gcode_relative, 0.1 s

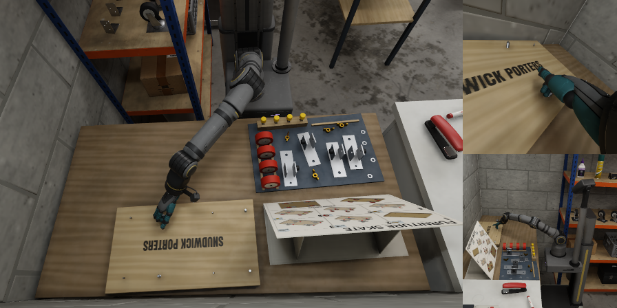R 636 -258 31, 24 19 -95, 40 -91 -8, 0, tips 54 80 67, 20 67 88, 6 72 94. Base. Camera 842 -33 890, -44 -4 -90, 1 100 -5

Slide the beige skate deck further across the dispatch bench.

G91 G1 X-1.6 Y-0.2 Z0.0
